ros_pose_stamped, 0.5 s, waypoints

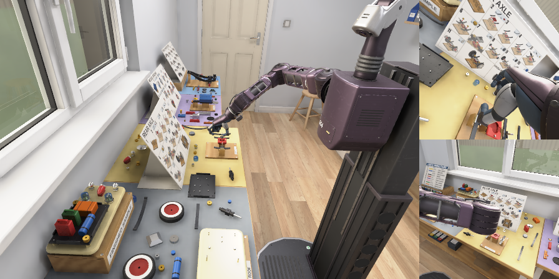R 467 -292 146, 0 3 -100, 99 -11 0, 25, tips 13 13 91, 13 66 92, 5 37 62, -9 34 55, -18 32 50. Base. Camera 501 751 734, 1 -86 -50, -100 -3 3
pose: {position: {x: 0.4668, y: -0.2919, z: 0.1463}, orientation: {x: -0.744, y: -0.668, z: -0.010, w: 0.010}}
gripper: {position: 0.0254}
thumb: {thumb_x: 0.0132, thumb_y: 0.0135, thumb_z: 0.0909}
index: {index_x: 0.0131, index_y: 0.0660, index_z: 0.0916}
middle: {middle_x: 0.0050, middle_y: 0.0371, middle_z: 0.0622}
ring: {ring_x: -0.0086, ring_y: 0.0340, ring_z: 0.0555}
little: {little_x: -0.0177, little_y: 0.0325, little_z: 0.0497}
base: {forward: 0.0000, left: 0.0000, turn_left: 0.000}

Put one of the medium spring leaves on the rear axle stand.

pose: {position: {x: 0.5013, y: -0.1472, z: 0.1323}, orientation: {x: -0.722, y: -0.689, z: -0.038, w: 0.043}}
gripper: {position: 0.0172}
thumb: {thumb_x: 0.0140, thumb_y: 0.0177, thumb_z: 0.0904}
index: {index_x: 0.0145, index_y: 0.0580, index_z: 0.0917}
middle: {middle_x: 0.0050, middle_y: 0.0371, middle_z: 0.0621}
ring: {ring_x: -0.0087, ring_y: 0.0340, ring_z: 0.0555}
little: {little_x: -0.0174, little_y: 0.0324, little_z: 0.0496}
base: {forward: 0.0001, left: 0.0000, turn_left: 0.000}
